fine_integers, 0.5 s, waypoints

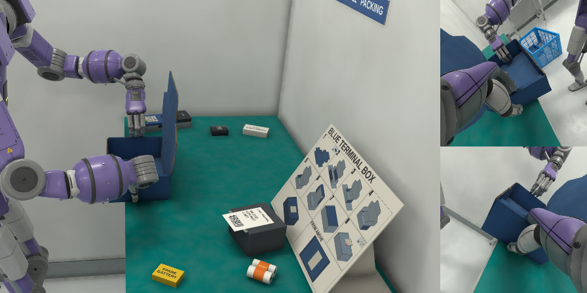R 382 -100 838, 0 21 -98, 0 98 21, 9, tips 16 41 124, 21 65 125, 4 65 124, -12 69 122. L 388 186 918, 1 -2 -100, -2 100 -2, 34, tips 15 -22 124, 21 -71 125, 4 -72 125, -13 -72 122. Base. Camera 337 -1369 1646, 20 87 -45, 98 -19 6
38248,-9992,83795,22,-31223,-3391,902,1595,4099,12439,2103,6476,12499,398,6527,12440,-1225,6933,12165,38810,18593,91814,-325,31313,-294,3428,1491,-2226,12394,2052,-7084,12481,362,-7223,12502,-1260,-7218,12172,0,0,0

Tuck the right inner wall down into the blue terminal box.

38200,-10237,83367,57,-31197,-3491,1062,1597,4510,12317,2183,7261,12564,395,6872,12547,-1228,6926,12168,38920,18617,91786,-361,31315,-257,3285,1506,-2232,12396,2152,-7184,12581,460,-6829,12506,-1256,-7214,12175,-3,0,0
